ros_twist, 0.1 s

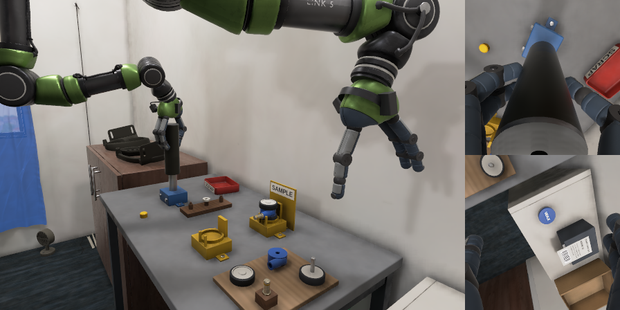R 706 -327 240, 24 -3 -97, 97 1 24, 126, tips 0 -75 146, 12 74 147, -12 74 147. L 432 266 203, 0 1 -100, 78 62 0, 41, tips 0 29 145, 12 -29 146, -12 -29 147. Base. Camera 354 -679 366, 29 93 -21, 96 -29 1

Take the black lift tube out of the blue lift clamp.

right_twist: {linear: {x: 0.000, y: 0.000, z: 0.000}, angular: {x: 0.00, y: 0.00, z: 0.00}}
right_gripper: {position: 0.126}
right_thumb: {thumb_x: 0.000, thumb_y: 0.000, thumb_z: 0.000}
right_index: {index_x: 0.000, index_y: 0.000, index_z: 0.000}
right_middle: {middle_x: 0.000, middle_y: 0.000, middle_z: 0.000}
left_twist: {linear: {x: 0.001, y: -0.003, z: 0.230}, angular: {x: 0.00, y: 0.00, z: 0.00}}
left_gripper: {position: 0.026}
left_thumb: {thumb_x: 0.000, thumb_y: 0.000, thumb_z: 0.000}
left_index: {index_x: 0.000, index_y: 0.000, index_z: 0.000}
left_middle: {middle_x: 0.000, middle_y: 0.000, middle_z: 0.000}
cmd_vel: {linear: {x: 0.000, y: 0.000}, angular: {z: 0.00}}
